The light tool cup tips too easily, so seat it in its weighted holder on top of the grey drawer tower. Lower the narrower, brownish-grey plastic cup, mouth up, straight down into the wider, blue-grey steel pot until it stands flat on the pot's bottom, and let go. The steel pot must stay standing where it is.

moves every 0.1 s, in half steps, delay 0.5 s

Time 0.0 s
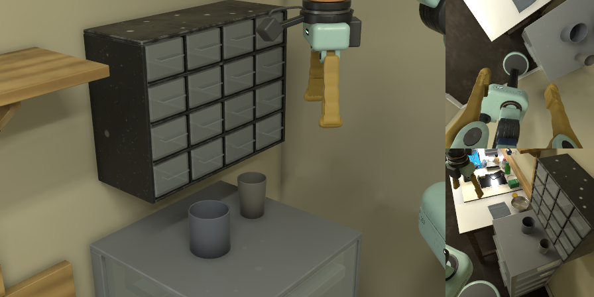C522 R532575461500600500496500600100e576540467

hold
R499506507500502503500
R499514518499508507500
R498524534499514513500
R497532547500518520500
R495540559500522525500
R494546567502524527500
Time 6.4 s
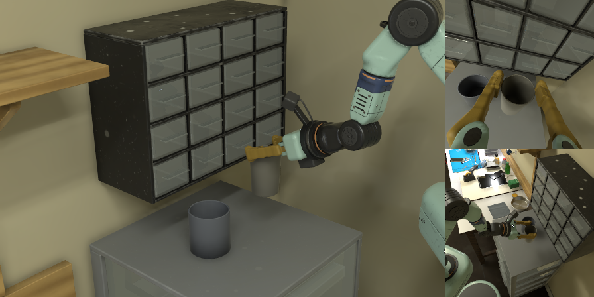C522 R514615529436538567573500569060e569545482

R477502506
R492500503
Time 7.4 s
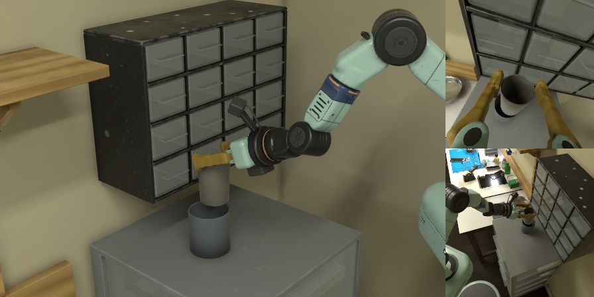C522 R491614518433538564569500573060e560551476

R500546500
R499550499
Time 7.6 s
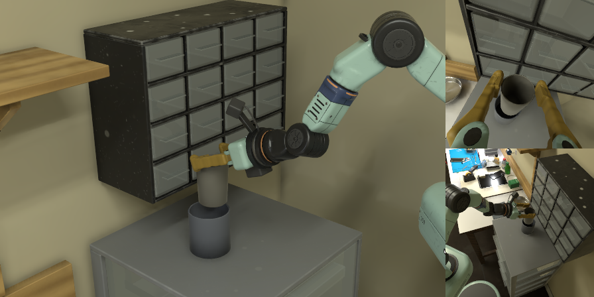C522 R490615518433538564569500572060e559552476

R497548500
R499544501
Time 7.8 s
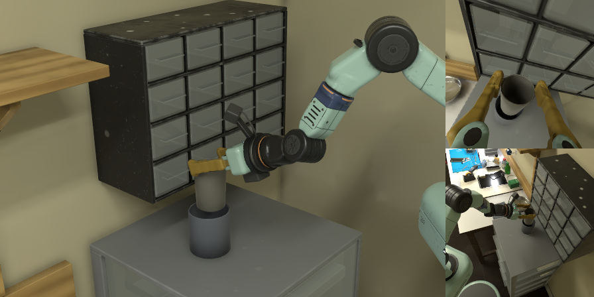C522 R489618518433538564569500572060e558554476

R499536501
R500528500
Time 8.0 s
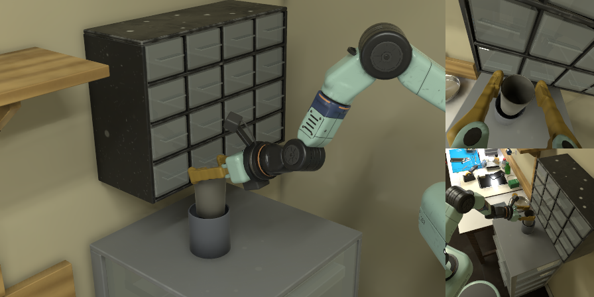C522 R489621519433537564569500573060e555557477

R500520500
R500514500
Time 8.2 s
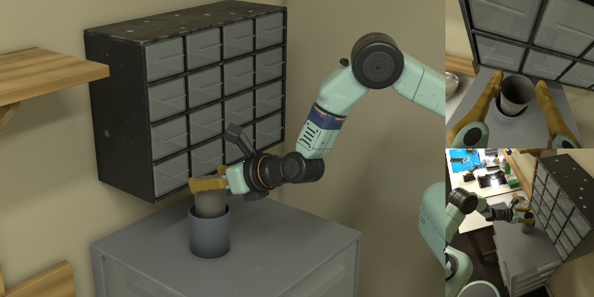C522 R489626519433537564569500572060e553561477

R500510500
R500506500
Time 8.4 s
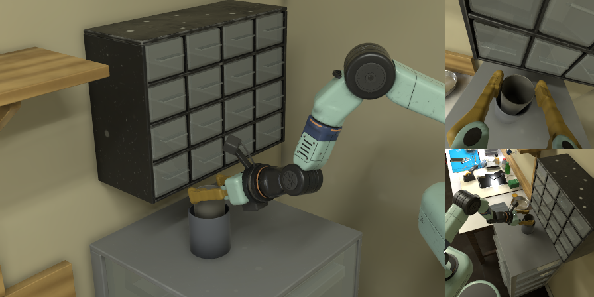C522 R488632519433537564569500573060e551565477

hold
hold
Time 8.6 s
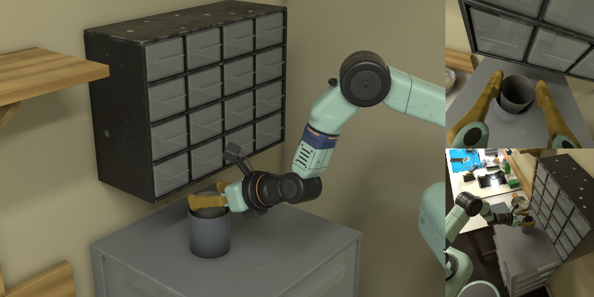C522 R488635519433537564569500572060e550567478

R499500501
R500500500500500500500
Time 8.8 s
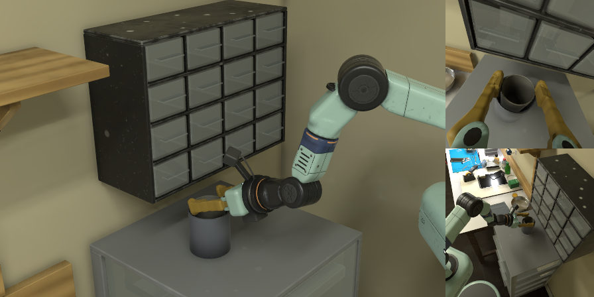C522 R488637519433538564569500573060e549569478

R500500500
hold
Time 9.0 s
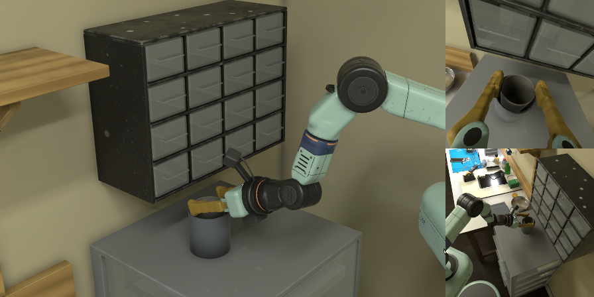C522 R488638519433537564569500573060e549569478

R500500500500500500520
hold
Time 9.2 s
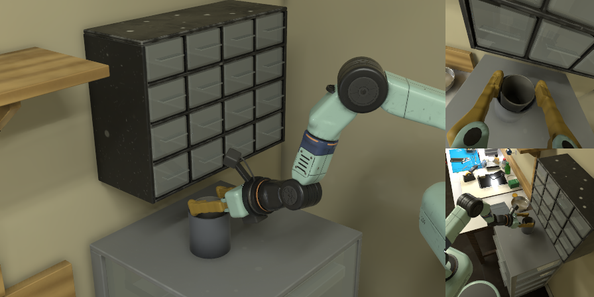C522 R488637519433537564569500573060e549569478

hold
hold
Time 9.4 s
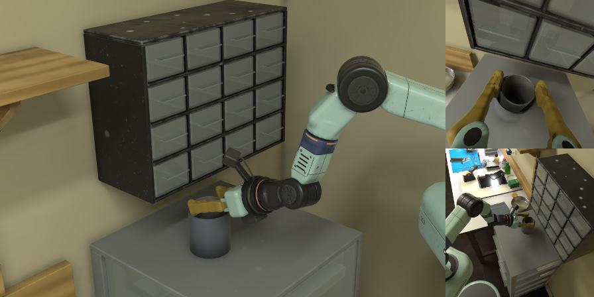C522 R488637519433538564569500573060e549569478

hold
hold
R500500500500500500520
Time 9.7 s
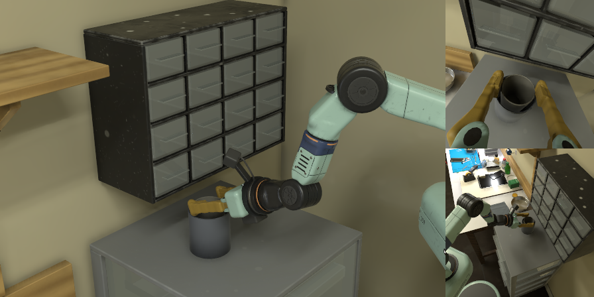C522 R488637519433537564569500573060e549569478

R506492497
R513478490
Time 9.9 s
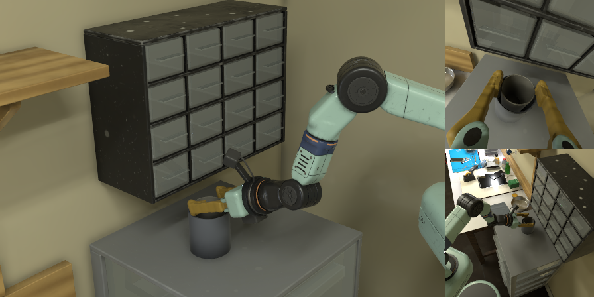C522 R488638519433537564569500573068e549569478

R522460480
R532446470
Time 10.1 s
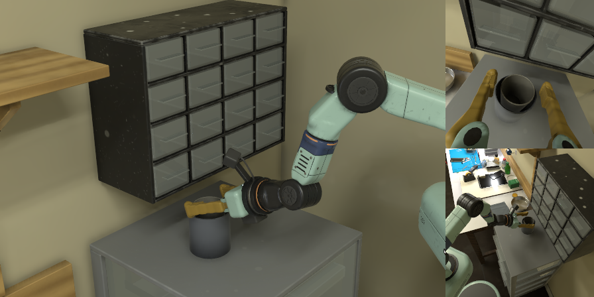C522 R488638519433537564569500573080e549569478

R539442463
R540446461
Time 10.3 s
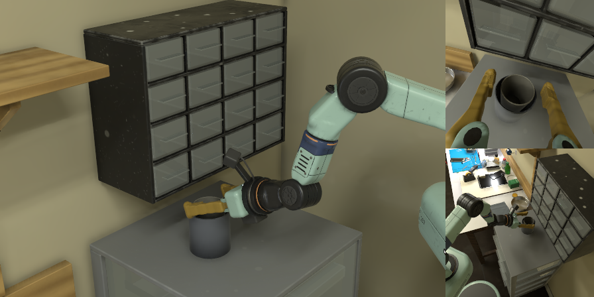C522 R488638519433537564569500573094e549569478

R535458467
R526470476
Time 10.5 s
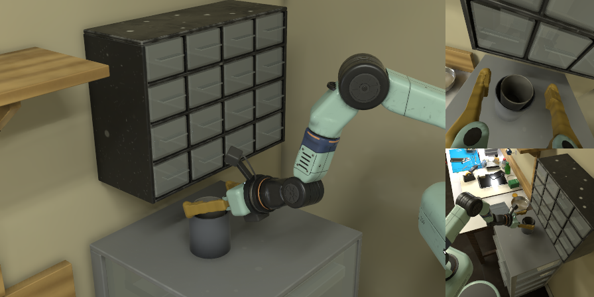C522 R489635518433537564569500573100e550567477

R515484487
R504494496
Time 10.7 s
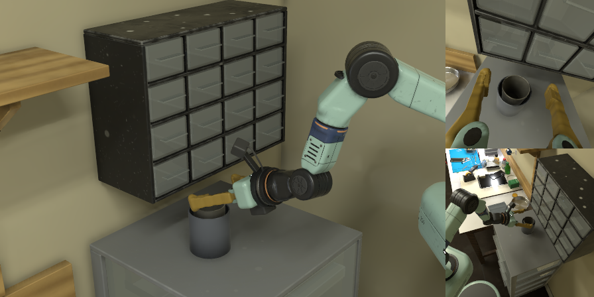C522 R491632516432537564569500573100e552561475

R500498500
R500500500
